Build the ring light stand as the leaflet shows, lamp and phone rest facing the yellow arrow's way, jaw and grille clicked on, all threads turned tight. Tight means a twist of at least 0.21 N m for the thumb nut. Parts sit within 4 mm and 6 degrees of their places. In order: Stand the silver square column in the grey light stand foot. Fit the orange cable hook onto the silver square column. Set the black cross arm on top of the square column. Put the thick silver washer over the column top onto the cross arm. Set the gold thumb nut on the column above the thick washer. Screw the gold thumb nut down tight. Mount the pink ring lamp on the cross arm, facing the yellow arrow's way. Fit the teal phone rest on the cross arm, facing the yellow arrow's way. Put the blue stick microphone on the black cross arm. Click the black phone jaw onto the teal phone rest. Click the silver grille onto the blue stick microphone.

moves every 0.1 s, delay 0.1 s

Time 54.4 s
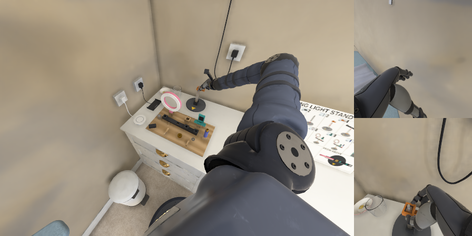C550 R547632439445577532548498588016t515524625i515566625m507545563r490543556l478542551e584547344 L346569220465561571589500545096t515512623i521394624m504394625r487393622l472396602e422540125 E458549

R501493500
R501491499
R499492499t501517496i502485496r499501499l500500499
Rt501511498i501491498m500501499
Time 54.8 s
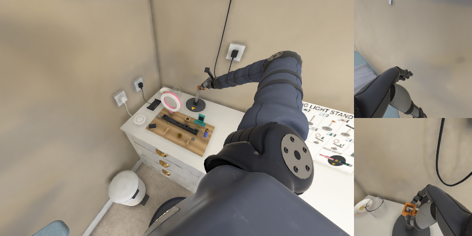C550 R547629439445577532548498588016t514524625i515566625m507545563r490543556l478542551e585545343 L346569220465561571589500545096t515512623i521394624m504394625r487393622l472396602e421540125 E458549

R500499500t501510498i501492498
Rm500500501r500500501l501500501
Rm500499501
hold
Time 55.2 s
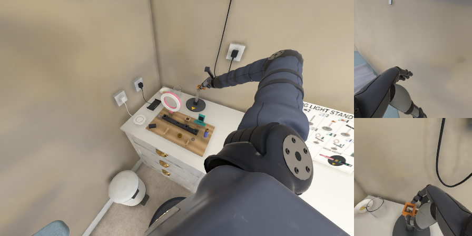C550 R547629439445577532548498588017t514524625i515567626m507545563r490543556l478542551e585545343 L346569220465561571589500545096t515512623i521394624m504394625r487393622l472396602e421540125 E458549

hold
R498500499500501498500e499500501
R496500499500501495500e496497502
R493501499500502492500e490493505
R492502498501503490500e487493507
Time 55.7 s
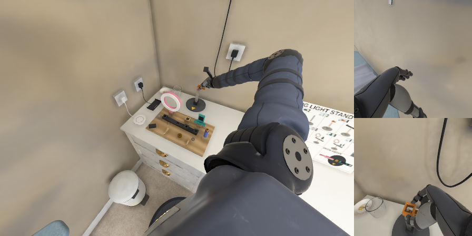C550 R546629439448579533549496587017t514524624i515567626m507545563r490543557l478542552e584544343 L346569220465561571589500545096t515512623i521394624m504394625r487393622l472396602e421540125 E458549

R494502498501502492500e490495505
R497503499500501495500e494499503
R499504500
R500504500
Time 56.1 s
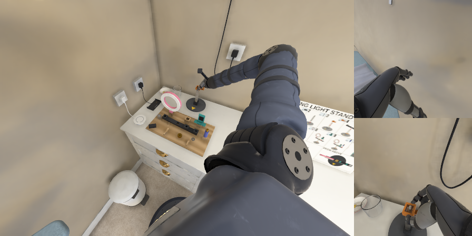C550 R544630438458584535550490586017t514524624i515567626m507545563r490543557l478542552e580542346 L346569220465561571589500545096t515512623i521394624m504394625r487393622l472396602e422540125 E458549

R502503501
R505501501
R506500501t502510498l500499500
R505500501
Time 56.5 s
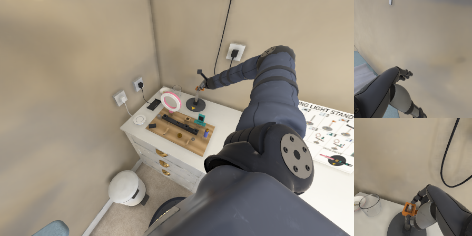C550 R545631439459584535550489586017t514524624i515567626m507545563r490543557l478542552e580543346 L346569220465561571589500545096t515512623i521394624m504394625r487393622l472396602e421540125 E458549

R505500501
R505500501
R504500501499501503500t501512497i501490497
R505500501498502507500t500515497i501489497
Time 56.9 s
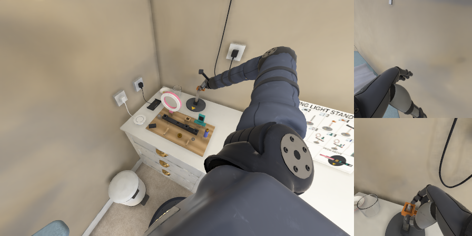C550 R547631439458584534550490586017t516524625i515567626m507545563r490543557l478541552e581543345 L346569220465561571589500545096t515512623i521394624m504394625r487393622l472396602e422540125 E458549

R505501501498501510500t501517496i502487497r500500499
R505502501498499510500t501519495i502486496m500500499
R504502501498497508500t502520495i502484496l500501499
R502502502498495506500t501521495i502484495e500503500
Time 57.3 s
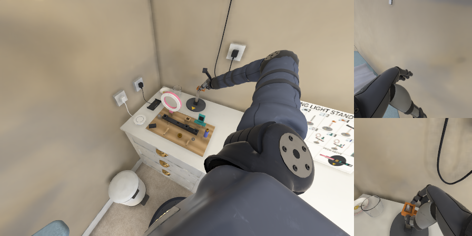C550 R547632439448579532551499586017t516524625i516566625m507545563r490543556l478541551e584546344 L346569220465561571589500545096t515512623i521394624m504394625r487393622l472396602e422540125 E458549

R500502501t501520495
R499502500500500501500t500520495
R498503499500502500500t500517496i502486496
R498503499500503500500t499511498i501491498m500501500e495496502
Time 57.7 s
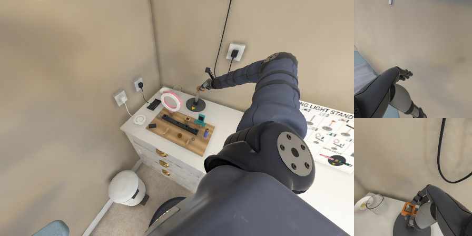C550 R547632439442577528547503588016t516524625i515566625m507545563r490543556l478542551e584547344 L346569220465561571589500545096t515512623i521394624m504394625r487393622l472396602e422540125 E458549

R498501499i501492498
Rt500510498m500500501
Rl501499501
Rr500500501
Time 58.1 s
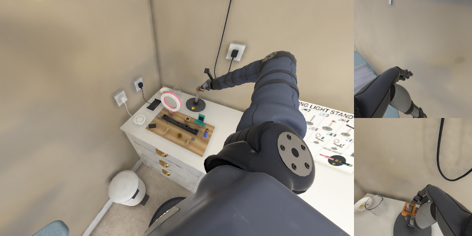C550 R546633439443577530550503587017t515524625i515568626m507545563r490543556l478542551e582546345 L346569220465561571589500545096t515512623i521394624m504394625r487393622l472396602e421540125 E458549

hold
R499503500499500498500
R499505500498500497500
R499505500498501497500
hold
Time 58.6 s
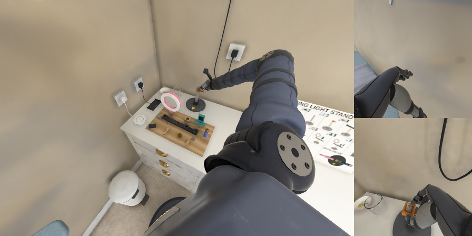C550 R546634439445578529550503587017t515524625i515568626m507545563r490543557l478541552e580545346 L346569220465561571589500545096t515512623i521394624m504394625r487393622l472396602e421540125 E458549

hold
hold
hold
hold
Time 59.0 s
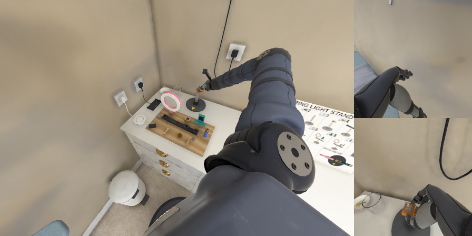C550 R546635439446579528551503586017t515524625i515568626m507545563r490543557l478541552e579545347 L346569220465561571589500545096t515512623i521394624m504394625r487393622l472396602e421540125 E458549

hold
R500500499
R500501499
hold
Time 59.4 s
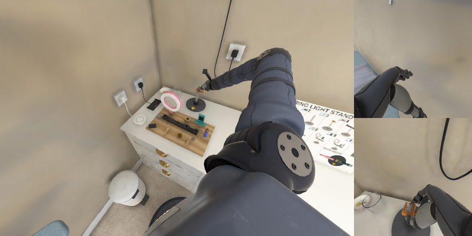C550 R546635439446579528551503586017t515524625i515568626m507545563r490543557l478541552e579545347 L346569220465561571589500545096t515512623i521394624m504394625r487393622l472396602e421540125 E458549

hold
hold
R500496499
R501492499
R500490500
